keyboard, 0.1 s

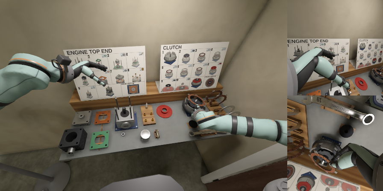R 320 510 415, 30 4 95, -18 98 1, 0, tips 14 34 104, 14 45 105, 5 38 53. L -153 252 355, 76 62 17, 18 4 -98, 81, tips 13 10 103, 18 -89 104, 3 -89 105. Base. Camera 1447, 1 71 70, 100 -1 0

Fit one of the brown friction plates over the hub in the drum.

-
